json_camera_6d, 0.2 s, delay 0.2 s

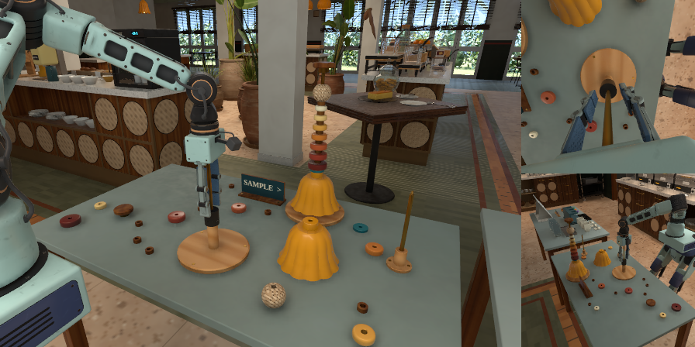R -126 73 826, 1 93 38, -27 37 -89, 52. Base. Camera 524, 0 -93 -38
{"arm": {"position": [-0.126, 0.073, 0.826], "rotation": [0.962, 0.096, -0.256, -0.273, 0.366, -0.890], "gripper": 0.052}, "base": [0.000, 0.000, 0.000]}

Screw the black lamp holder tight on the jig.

{"arm": {"position": [-0.125, 0.073, 0.826], "rotation": [0.821, -0.222, 0.527, 0.571, 0.311, -0.760], "gripper": 0.052}, "base": [0.000, 0.000, 0.000]}
